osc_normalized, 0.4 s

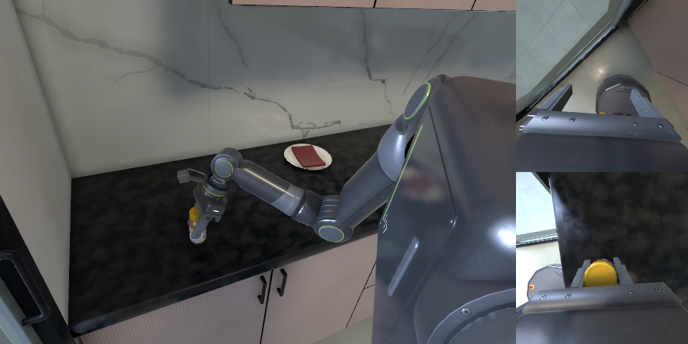R 546 -220 904, 32 28 -91, 66 -76 0, 42. L 425 235 754, 0 0 -100, 0 -100 0, 110. Camera 227 294 1512, 24 -78 -57, -94 -34 8

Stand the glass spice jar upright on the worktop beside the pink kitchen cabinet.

[-0.294, -0.529, -0.003, 0.000, 0.000, 0.000, 0.43, 0.000, -0.003, 0.001, 0.000, 0.000, 0.000, -1.00]
